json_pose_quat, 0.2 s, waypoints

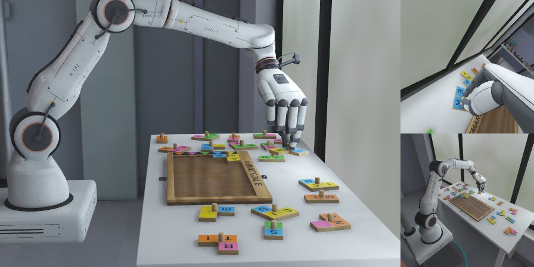R 711 53 85, 2 0 -100, 31 -95 1, 0, tips 22 51 176, 23 80 178, 9 63 93, -14 58 83, -31 58 75. Base. Camera 384 -1474 448, 6 97 -22, 100 -6 0
{"arm": {"position": [0.711, 0.053, 0.085], "rotation": [0.001, 0.987, 0.159, 0.008], "gripper": 0.000, "thumb": [0.022, 0.051, 0.176], "index": [0.023, 0.080, 0.178], "middle": [0.009, 0.063, 0.093], "ring": [-0.014, 0.058, 0.083], "little": [-0.031, 0.058, 0.075]}, "base": [0.000, 0.000, 0.000]}

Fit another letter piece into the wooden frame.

{"arm": {"position": [0.659, 0.071, 0.085], "rotation": [-0.001, 0.845, 0.535, 0.012], "gripper": 0.001, "thumb": [0.022, 0.057, 0.175], "index": [0.024, 0.074, 0.177], "middle": [0.009, 0.064, 0.092], "ring": [-0.015, 0.060, 0.082], "little": [-0.030, 0.058, 0.075]}}
